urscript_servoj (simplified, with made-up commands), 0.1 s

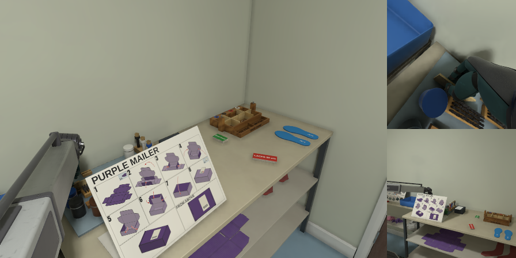R joints 26 79 303 13 -56 -30, 815 -323 49, -18 1 -98, 98 -2 -18, 0, tips 17 42 119, 22 58 121, 4 58 121, -9 31 79, -18 32 71. Torso joints 706. Base. Camera -53 -147 675, 64 -61 -46, -70 -72 -2
servoj([0.4531, 1.3842, 0.303, 0.2311, -0.9715, -0.5201])
rq_move(254)
set_thumb([0.017, 0.042, 0.119])
set_index([0.022, 0.058, 0.121])
set_middle([0.004, 0.058, 0.121])
set_ring([-0.009, 0.031, 0.079])
set_little([-0.018, 0.032, 0.071])
set_torso([0.706])
set_base([0.000, 0.000, 0.0000])

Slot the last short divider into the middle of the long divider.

servoj([0.4524, 1.4098, 0.300, 0.2255, -0.9965, -0.5105])
rq_move(255)
set_thumb([0.020, 0.059, 0.110])
set_index([0.021, 0.050, 0.120])
set_middle([0.005, 0.052, 0.118])
set_ring([-0.009, 0.031, 0.078])
